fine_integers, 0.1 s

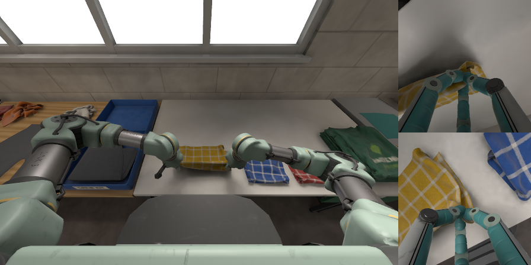R 421 -161 903, 25 0 -97, -91 -35 -23, 1, tips 0 -7 144, -2 4 145, -14 0 145. L 422 116 905, 24 1 -97, 0 100 1, 1, tips 0 5 147, 8 -4 148, -8 -8 147. Base. Head 0 49. Camera 105 0 1502, 66 0 -75, 0 -100 0
42106,-16064,90267,-24475,17041,-3072,88,0,-652,14357,-199,381,14487,-1450,-43,14504,42173,11625,90536,31,28975,86,76,0,455,14704,802,-449,14783,-844,-767,14734,0,0,0,-1,8490

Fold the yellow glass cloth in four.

40025,-16095,87739,-24378,16974,-3263,2143,0,1012,13218,-2421,-1414,12170,1538,-937,12527,40096,11707,88020,31,28809,88,3199,0,-2030,12953,-2381,1320,12083,2130,1217,12171,-2,10,3,5,8489
